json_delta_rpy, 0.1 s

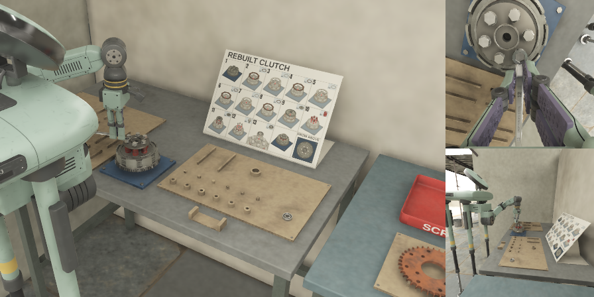R 512 130 125, -5 0 -100, -87 -48 4, 10. Base. Camera -301 -855 856, 68 50 -53, 61 -79 3

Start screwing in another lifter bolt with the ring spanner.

{"arm": {"position": {"x": 4.8, "y": -0.2, "z": -1.0}, "rotation": {"roll": -0.4, "pitch": -0.1, "yaw": -12.1}, "grip": 0.00}}
